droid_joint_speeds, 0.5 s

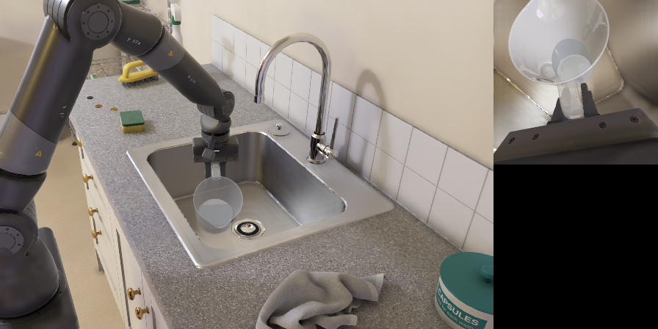R joints 3 23 19 114 -9 45 130, 540 114 154, 0 2 -100, -94 33 1, 22. Camera 105 -851 830, 41 76 -51, 89 -46 3

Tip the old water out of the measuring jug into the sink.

[0.64, -0.10, 0.43, 0.19, 0.76, -0.19, -1.06, 1.00]
